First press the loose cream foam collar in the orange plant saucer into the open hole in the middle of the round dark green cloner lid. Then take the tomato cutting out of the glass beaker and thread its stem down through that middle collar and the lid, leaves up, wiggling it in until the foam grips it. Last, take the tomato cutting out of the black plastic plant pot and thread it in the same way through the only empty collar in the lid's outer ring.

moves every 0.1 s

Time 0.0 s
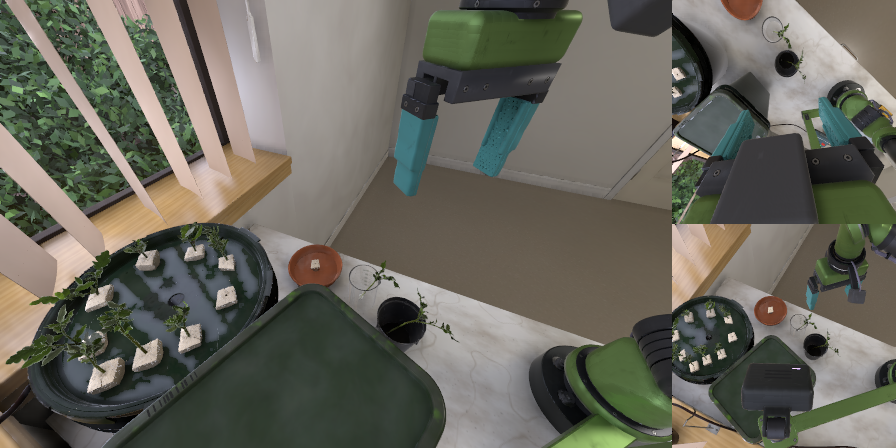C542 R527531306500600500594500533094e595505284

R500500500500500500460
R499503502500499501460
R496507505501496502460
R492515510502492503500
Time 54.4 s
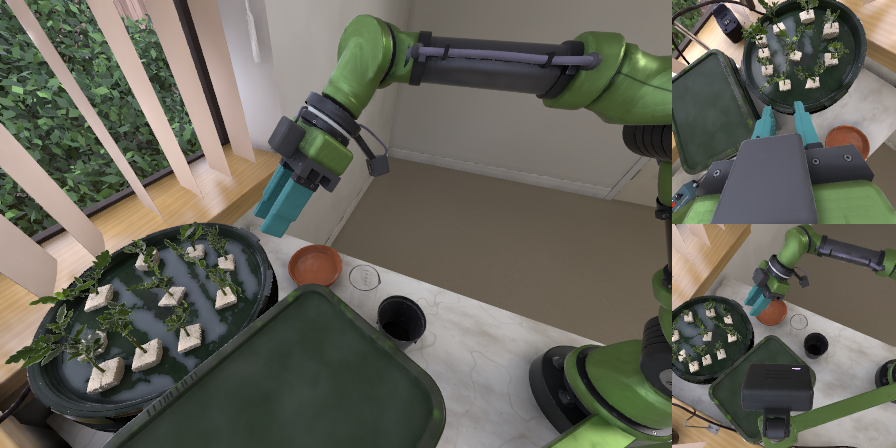C542 R476548309444574463456512589030e581516306

R507492503
hold
R500501500500500500500
hold
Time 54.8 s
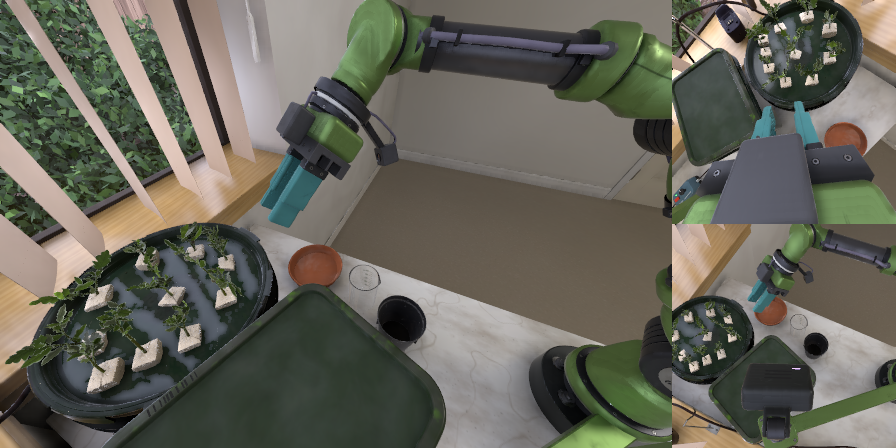C542 R478546310444574463456512589030e582515306

hold
hold
hold
hold
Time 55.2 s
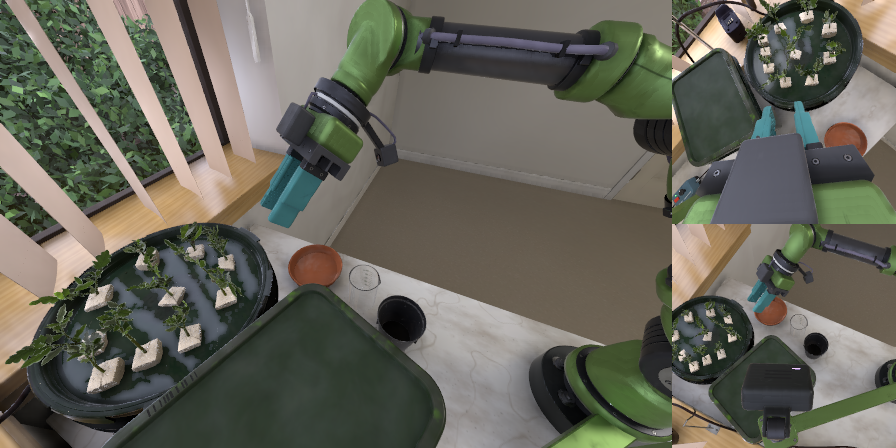C542 R478546310444574463456512589030e583515306

hold
hold
hold
hold
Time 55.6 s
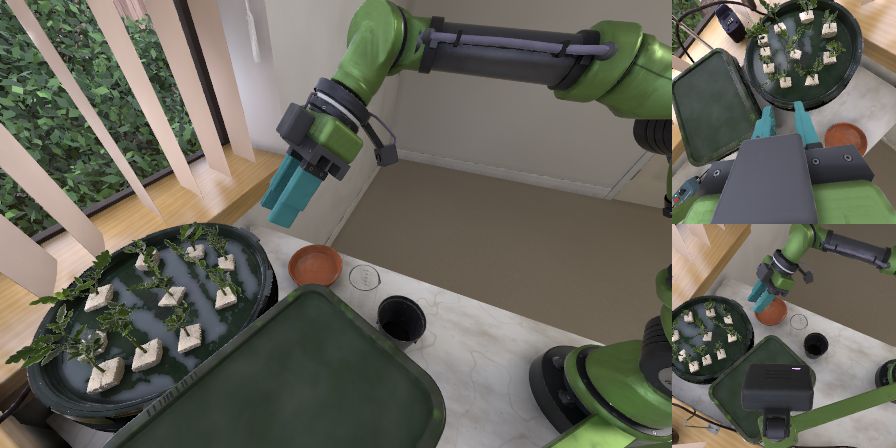C542 R478546310444574463456512589030e582515306

done
